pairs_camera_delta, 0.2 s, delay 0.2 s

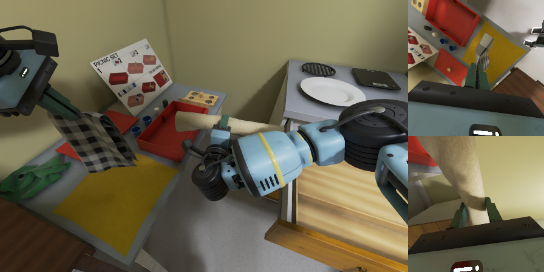R 65 -36 527, 24 -66 72, 1 -74 -68, 41. L -279 -48 347, 13 43 89, -1 90 -43, 4. Base. Head 0 45. Camera 1336, 0 -71 -70

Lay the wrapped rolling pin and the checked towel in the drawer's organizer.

R: position x=+0 y=+0 z=-1 rotation rx=+0.2 ry=+0.1 rz=+0.1 grip=-6 | L: position x=+0 y=+1 z=-2 rotation rx=+0.2 ry=+0.1 rz=+0.1 grip=-4 | base forward=+19 left=-44 turn_left=-13.7
